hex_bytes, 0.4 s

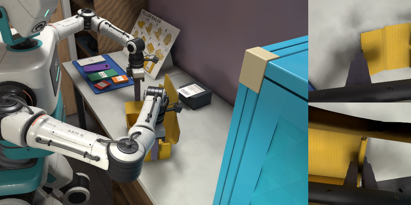R 16 753 761, 0 100 -1, 20 -1 -98, 9. L -61 738 1117, 2 100 -5, 20 -5 -98, 0. Base. Camera 780, 1 56 83, 100 -2 0

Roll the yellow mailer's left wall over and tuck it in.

800800800800800800FFF8069BA7685D27F37FFFFF800800800
